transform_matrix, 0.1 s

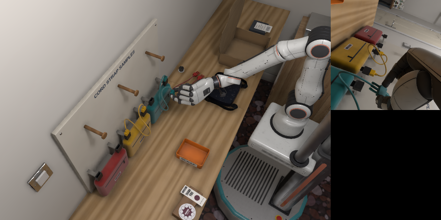R 594 256 276, 94 21 -28, -20 98 6, 10, tips 22 45 176, 22 88 178, 10 64 89, -14 61 79, -31 60 72. Camera 114 1022 1368, 34 -48 -81, -82 -57 0
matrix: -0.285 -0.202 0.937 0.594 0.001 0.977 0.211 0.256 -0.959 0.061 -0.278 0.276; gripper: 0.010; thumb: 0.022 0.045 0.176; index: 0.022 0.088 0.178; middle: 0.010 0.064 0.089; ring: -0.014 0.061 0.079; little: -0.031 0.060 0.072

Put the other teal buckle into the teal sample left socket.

matrix: -0.102 -0.141 0.985 0.633 0.006 0.990 0.142 0.285 -0.995 0.020 -0.100 0.273; gripper: 0.000; thumb: 0.023 0.055 0.174; index: 0.024 0.077 0.175; middle: 0.010 0.064 0.088; ring: -0.015 0.061 0.080
